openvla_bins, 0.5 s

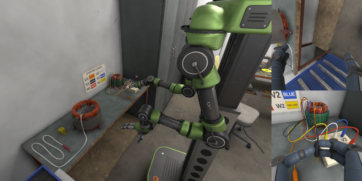R -45 -57 1344, -62 1 78, 69 -46 56, 6, tips 0 -12 128, 12 11 130, -12 11 130. L -31 288 869, -60 52 62, 71 70 10, 126, tips 0 75 145, 12 -74 147, -12 -74 147. Base. Camera 1578, 0 -85 -53

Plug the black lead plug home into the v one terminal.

148 109 176 171 110 170 0 128 128 128 128 128 128 128 128 128 128 128 128 128 128 128 255 128 128 128 128 128 128 128 128 128 128 128 128
